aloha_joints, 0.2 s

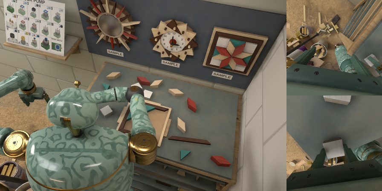R joints 90 -4 -94 99 -133 106 101, 348 96 50, 0 0 -100, -53 -85 0, 54. L joints 113 74 -97 123 133 -113 86, 402 336 155, 1 0 -100, 0 -100 0, 110. Torso joints 286. Base. Camera -289 -239 1136, 61 1 -79, 2 -100 1
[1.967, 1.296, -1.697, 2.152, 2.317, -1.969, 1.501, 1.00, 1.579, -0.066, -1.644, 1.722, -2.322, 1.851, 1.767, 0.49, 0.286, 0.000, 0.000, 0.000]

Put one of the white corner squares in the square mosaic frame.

[1.967, 1.296, -1.697, 2.151, 2.317, -1.969, 1.500, 1.00, 1.578, -0.068, -1.645, 1.719, -2.323, 1.851, 1.768, 0.13, 0.286, 0.000, 0.000, 0.000]
